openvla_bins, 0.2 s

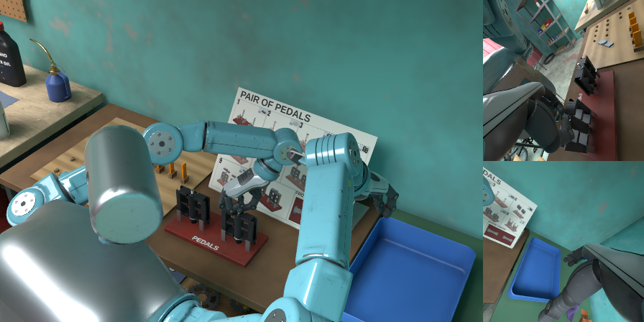R 213 107 1031, -1 80 61, 83 -33 45, 96, tips 15 -12 123, 21 106 124, 4 106 125. L -6 128 1404, -1 80 60, 97 -14 21, 4, tips 17 -33 106, 19 -59 108, 6 -45 63. Base. Camera 1067, 1 -80 -60

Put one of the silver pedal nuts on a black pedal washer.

128 128 128 128 128 128 255 128 128 128 128 128 128 128 128 128 129 128 127 129 83 93 19 128 130 128 128 126 128 128 128 128 128 128 128
